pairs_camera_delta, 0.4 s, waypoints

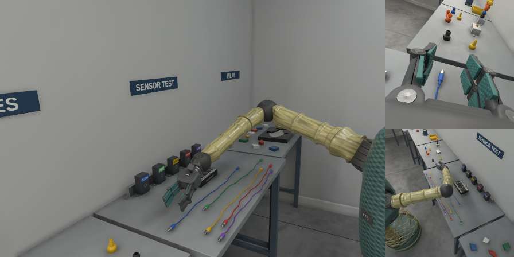R -68 275 997, -46 56 -69, -86 -8 51, 56. Base. Camera 590, -4 -97 -23

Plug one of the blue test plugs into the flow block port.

position x=-1 y=+14 z=+3 rotation rx=-0.8 ry=+1.6 rz=+1.4
